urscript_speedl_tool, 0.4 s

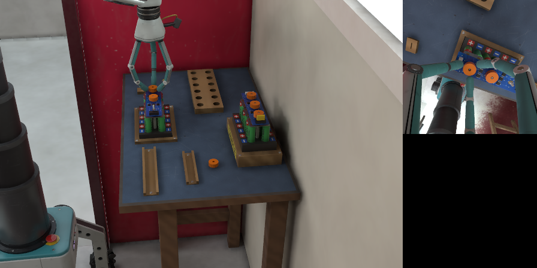R -140 702 1329, -1 100 0, -3 0 -100, 28, tips 0 -21 200, 18 10 199, -18 10 200. Camera 804, 0 55 84, 100 1 0

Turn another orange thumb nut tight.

speedl(in_tool([-0.001, 0.001, 0.005, -0.01, 0.00, 0.93]), a=5)
rq_move(247)
set_thumb([0.000, 0.010, 0.000])
set_index([-0.011, -0.004, -0.002])
set_middle([0.011, -0.005, -0.005])
